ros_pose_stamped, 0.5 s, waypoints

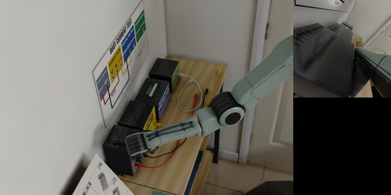R 583 356 56, 12 1 -99, 13 -99 0, 12, tips 23 34 129, 24 77 131, 8 52 89, -14 48 79. Base. Camera -58 1184 1389, 42 -58 -70, -85 -51 -8
pose: {position: {x: 0.5826, y: 0.3561, z: 0.0563}, orientation: {x: -0.996, y: -0.063, z: -0.059, w: 0.003}}
gripper: {position: 0.0118}
thumb: {thumb_x: 0.0227, thumb_y: 0.0339, thumb_z: 0.1290}
index: {index_x: 0.0236, index_y: 0.0773, index_z: 0.1307}
middle: {middle_x: 0.0079, middle_y: 0.0523, middle_z: 0.0891}
ring: {ring_x: -0.0135, ring_y: 0.0482, ring_z: 0.0795}
base: {forward: 0.0000, left: 0.0000, turn_left: 0.000}

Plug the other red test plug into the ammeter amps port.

pose: {position: {x: 0.5825, y: 0.3556, z: 0.1105}, orientation: {x: -0.996, y: -0.063, z: -0.059, w: 0.003}}
gripper: {position: 0.0105}
thumb: {thumb_x: 0.0226, thumb_y: 0.0352, thumb_z: 0.1288}
index: {index_x: 0.0233, index_y: 0.0771, index_z: 0.1306}
middle: {middle_x: 0.0078, middle_y: 0.0525, middle_z: 0.0892}
ring: {ring_x: -0.0136, ring_y: 0.0489, ring_z: 0.0787}
